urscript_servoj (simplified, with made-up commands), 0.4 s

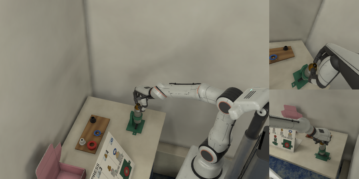R joints 15 -7 130 -31 21 44, 562 -136 190, 15 11 -98, 76 -65 4, 12, tips 24 41 155, 25 85 157, 9 64 89, -14 60 80, -31 60 72. Torso joints 503. Base. Camera 24 1007 1593, 31 -63 -71, -88 -47 3
servoj([0.2659, -0.1196, 2.2707, -0.5403, 0.3738, 0.7760])
rq_move(232)
set_thumb([0.024, 0.041, 0.155])
set_index([0.025, 0.085, 0.157])
set_middle([0.009, 0.064, 0.089])
set_ring([-0.014, 0.060, 0.080])
set_little([-0.031, 0.060, 0.072])
set_torso([0.503])
set_base([0.000, 0.000, 0.0000])

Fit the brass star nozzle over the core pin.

servoj([0.2658, -0.1192, 2.2703, -0.5404, 0.3747, 0.7758])
rq_move(196)
set_thumb([0.023, 0.029, 0.158])
set_index([0.023, 0.101, 0.157])
set_middle([0.009, 0.063, 0.098])
set_ring([-0.014, 0.057, 0.086])
set_little([-0.031, 0.057, 0.079])
